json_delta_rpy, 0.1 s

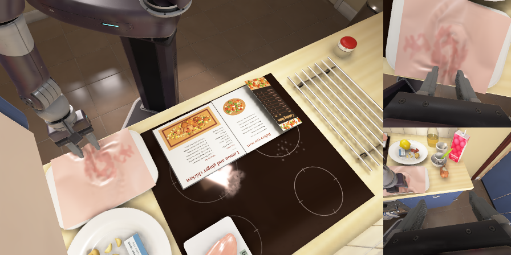R 404 -213 1202, 69 28 -67, 61 -72 32, 94. L 417 46 962, 21 21 -95, 73 -68 1, 40. Camera 549 387 1600, -41 -10 -91, -28 96 2

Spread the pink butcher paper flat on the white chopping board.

{"left": {"position": {"x": 0.2, "y": -1.9, "z": -2.2}, "grip": 0.72}}
